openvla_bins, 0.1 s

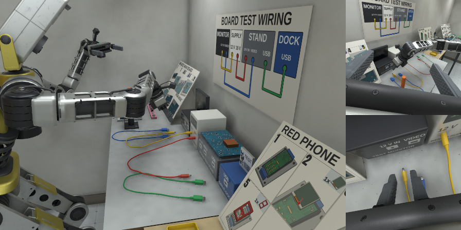R -13 13 1141, 46 81 37, 17 33 -93, 27. L -304 -316 1239, 76 28 -59, -65 38 -66, 110. Base. Camera 480, 0 -94 -34

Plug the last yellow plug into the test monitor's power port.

128 131 130 128 128 128 62 128 128 128 128 128 128 255 128 128 128
